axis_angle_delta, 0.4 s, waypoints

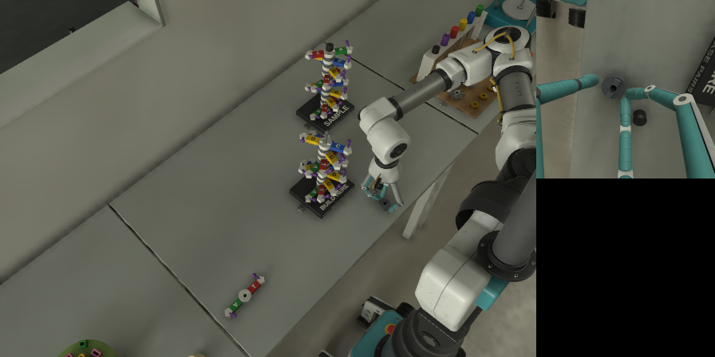R 332 -211 784, -2 -10 -99, 96 -27 0, 27, tips 0 -47 200, 6 3 199, -6 3 200. Base. Camera 35 449 1936, 42 -35 -84, -70 -71 -6

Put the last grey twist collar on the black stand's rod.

position: 0.0 0.0 -1.0; rotation: 0.61 -0.76 0.21 0.1; gripper: 2.6; index: -0.1 0.0 0.0; middle: 0.1 0.0 0.0
base: 0.0 0.0 0.0
